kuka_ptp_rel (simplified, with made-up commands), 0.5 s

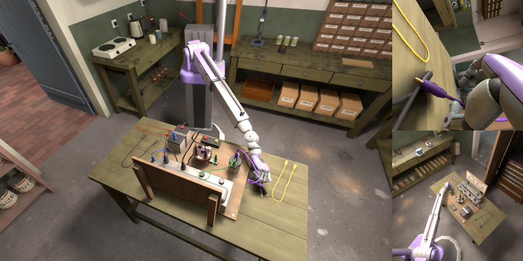R joints -29 77 291 -55 -18 23, 895 408 904, 61 -23 -76, 68 65 34, 12, tips 17 26 104, 18 69 105, 6 37 86, -9 31 79, -18 32 71. Torso joints 706. Base. Camera 1377 167 1762, -69 -10 -72, -12 99 -2

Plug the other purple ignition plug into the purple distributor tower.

PTP_REL {A1 -0.91, A2 -1.25, A3 5.7, A4 -8.50, A5 -0.49, A6 8.51}
GRIP(11.6)
